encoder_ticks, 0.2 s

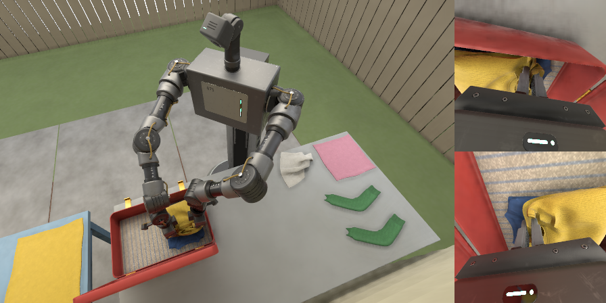R joints 83 -5 -122 45 -54 17 4, 639 -40 61, 6 13 -99, -57 -81 -14, 7. L joints 87 2 -123 83 -54 -12 126, 554 46 60, 22 -3 -97, 71 69 14, 7. Torso joints 798. Base. Camera 776 348 1146, -50 -27 -82, -44 90 -3
2987,1989,659,2556,1439,2245,2089,7,3038,2068,652,2993,1437,1913,3481,7,798,0,0,2048

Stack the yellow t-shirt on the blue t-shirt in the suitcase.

2986,1991,662,2558,1443,2240,2091,38,3038,2070,652,2994,1438,1913,3480,8,797,0,0,2048
